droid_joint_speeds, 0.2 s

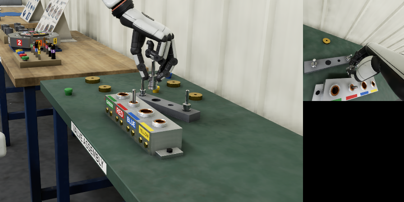R joints 48 3 103 -10 40 -11, 479 -436 987, 3 -2 -100, 67 -74 4, 18, tips 22 44 177, 34 83 178, 9 84 179, -14 61 79, -31 59 72. Torso joints 378. Base. Camera -371 -1202 1275, 71 64 -31, 68 -73 3

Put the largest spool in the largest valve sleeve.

[0.50, -0.03, 0.02, 0.62, 0.05, -0.95, 0.97, 0.000, 0.000, 0.000, 0.000, 0.000, 0.000, 0.000, 0.000, 0.000, 0.000, 0.000, 0.000, 0.000, 0.000, 0.000, 0.000, 0.000, 0.000, 0.00]
